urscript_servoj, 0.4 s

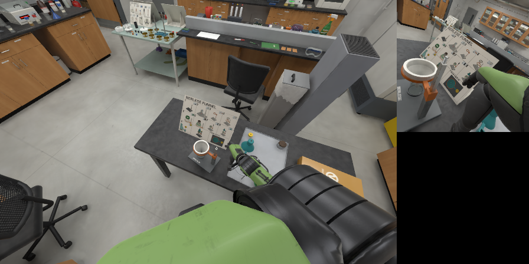R joints -29 30 111 -38 46, 361 -309 190, 19 6 -98, 93 -32 16, 96, tips 15 -12 123, 23 104 125, 7 106 125, -10 40 66. Torso joints 929. Base. Camera 116 -25 912, 53 -20 -82, -35 -94 0
servoj([-0.5139, 0.5237, 1.9413, -0.6580, 0.8024])
rq_move(0)
set_thumb([0.015, -0.012, 0.123])
set_index([0.023, 0.104, 0.125])
set_middle([0.007, 0.106, 0.125])
set_ring([-0.010, 0.040, 0.066])
set_torso([0.929])
set_base([0.000, 0.000, 0.0000])

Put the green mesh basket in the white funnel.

servoj([-0.6519, 0.7203, 1.6919, -0.2814, 1.1566])
set_index([0.023, 0.106, 0.124])
set_ring([-0.009, 0.040, 0.066])
set_base([0.000, 0.000, -0.0002])
